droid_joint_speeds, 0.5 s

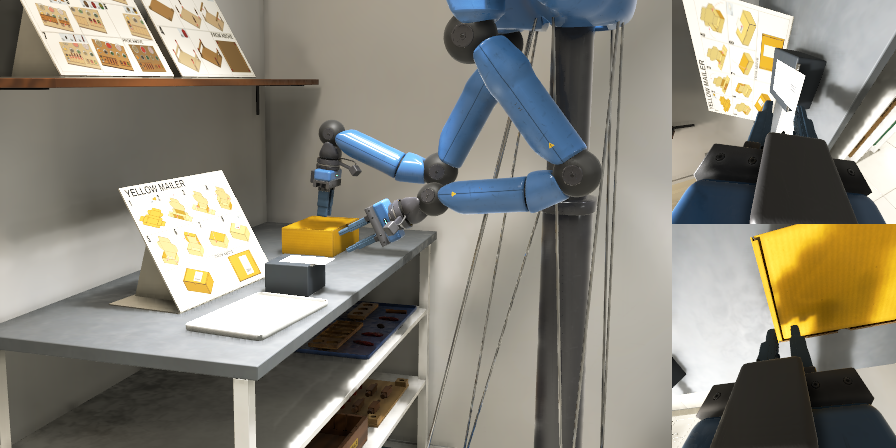R joints -2 19 95 0 -108 3, 563 -201 129, 11 0 -99, -3 -100 0, 20. L joints -8 -46 129 -20 -22 -67, 355 206 131, 89 0 -46, -46 0 -89, 32. Torso joints 782. Base. Camera -258 2061 492, 32 -93 -16, -94 -33 0

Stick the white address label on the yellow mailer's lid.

[0.00, 0.00, 0.00, 0.00, 0.00, 0.00, 0.79, 0.02, 0.22, -0.29, -0.02, 0.08, 0.01, 0.66, 0.000, 0.000, 0.000, 0.000]
